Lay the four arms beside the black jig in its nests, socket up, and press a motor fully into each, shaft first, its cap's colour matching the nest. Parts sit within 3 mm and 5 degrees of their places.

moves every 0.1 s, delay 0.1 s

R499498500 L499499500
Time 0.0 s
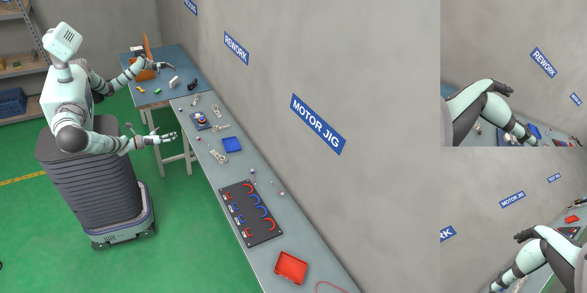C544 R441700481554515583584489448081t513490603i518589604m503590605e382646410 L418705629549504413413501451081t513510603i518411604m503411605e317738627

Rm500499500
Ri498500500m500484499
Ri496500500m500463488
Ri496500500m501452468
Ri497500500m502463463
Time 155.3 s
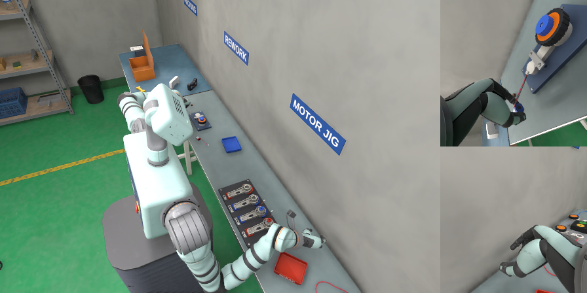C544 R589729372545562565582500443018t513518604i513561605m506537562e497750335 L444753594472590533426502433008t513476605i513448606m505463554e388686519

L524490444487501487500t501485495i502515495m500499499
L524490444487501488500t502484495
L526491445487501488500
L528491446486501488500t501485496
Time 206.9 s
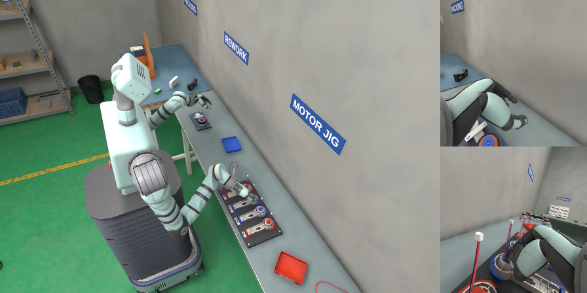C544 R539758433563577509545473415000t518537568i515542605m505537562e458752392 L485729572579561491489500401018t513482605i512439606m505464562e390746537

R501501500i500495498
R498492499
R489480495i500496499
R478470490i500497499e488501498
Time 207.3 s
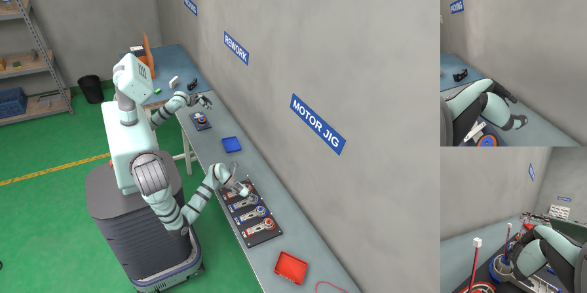C544 R539756432562578509546473415000t518537568i515538604m505537562e457752393 L486730572579561491489500401018t513482605i512439606m505464562e390746537

R471468487i500501500e485502496
R468469486i500502501e481502498
R470471487e482502500
R474474488i500501501
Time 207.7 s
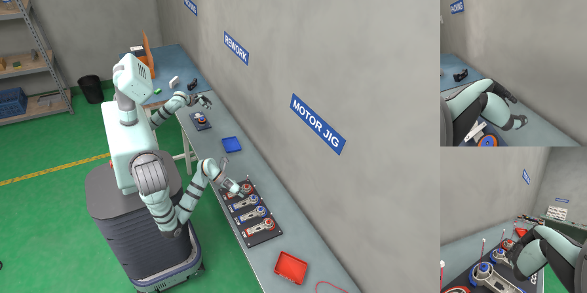C544 R526742427562578510546474415000t518537568i515539604m505537562e450753392 L486729572579561492489500401018t513482605i512439606m505464562e390746537

R481481492i500501500
R488488495
R493493496
R496496498
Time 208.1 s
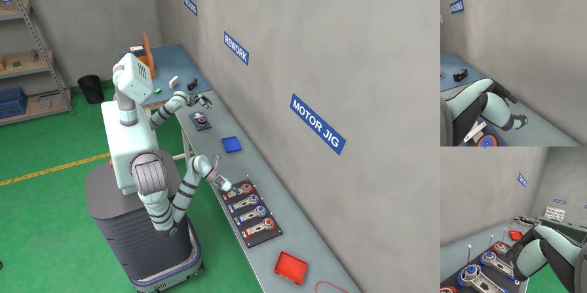C544 R519735424562578509546474415000t518537568i515540604m505537562e445753393 L486730572579561491489500401018t513482605i512439606m505464562e390746537

R498498499
hold
R500499499
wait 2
Ri500498500
Rt500501507i499505502m500500504
Rt498493525i499522504m499504519
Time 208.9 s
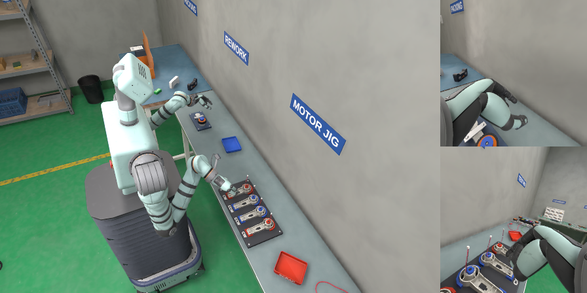C544 R518735424562578509546473415000t518537568i515540604m505537562e445753393 L486730572579561491489500401018t513482605i512439606m505464562e390746537

Rt496473536i501536503m498522537
Rt495457529i502541498m499543538
Rt497460514i502527497m500545524
Rt499473501i502517496m499534508
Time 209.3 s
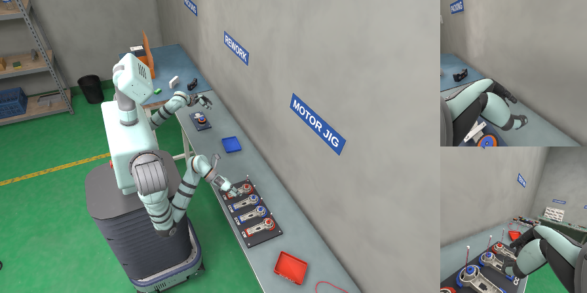C544 R518735424562578509546473415033t514517602i515572608m504554598e445753393 L486730572579561491489500401018t513482605i512439606m505464562e390746537

Ri502507498m500518500
Ri502504499
hold
hold
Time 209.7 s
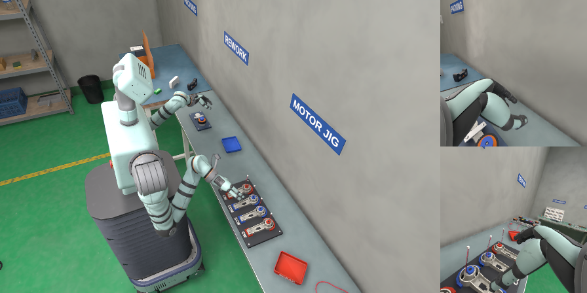C544 R518735424562578509546473415081t513491604i517589604m504588605e445753393 L486730572579561491489500401018t513482605i512439606m505464562e390746537

hold
hold
hold
hold
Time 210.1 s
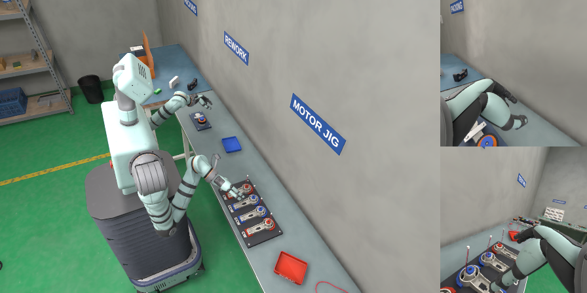C544 R518735424562578509546473415081t513490603i518589604m504589605e445753393 L486730572579561491489500401018t513482605i512439606m505464562e390746537

hold
hold
hold
hold
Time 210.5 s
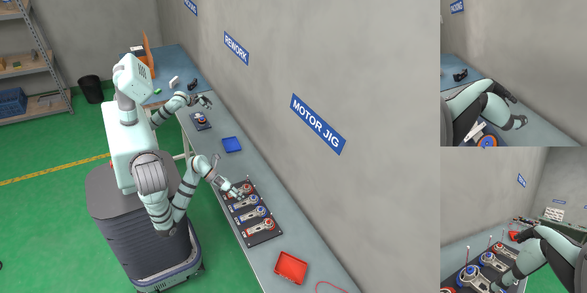C544 R518735424562578509546473415081t513490603i518589604m504589605e444753393 L486730572579561491489500401018t513482605i512439606m505464562e390746537

done
